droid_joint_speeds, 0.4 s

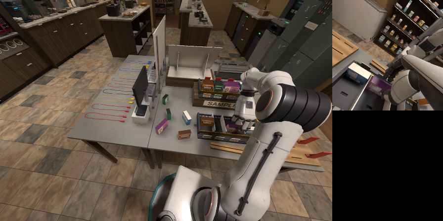R joints 2 34 82 -54 123 122, 555 -79 103, 0 -2 -100, -96 -27 1, 35, tips 21 38 177, 34 94 178, 9 94 178, -14 57 93, -31 56 84. Torso joints 447. Base. Camera 12 188 712, 58 26 -77, 41 -91 0

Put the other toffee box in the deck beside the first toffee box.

[-0.10, -0.16, 0.09, -0.12, 0.08, -0.17, 0.55, 0.002, -0.039, 0.000, 0.000, 0.040, 0.000, 0.000, 0.040, 0.000, 0.000, 0.000, 0.000, 0.000, 0.000, 0.000, 0.000, 0.000, 0.000, 0.000]
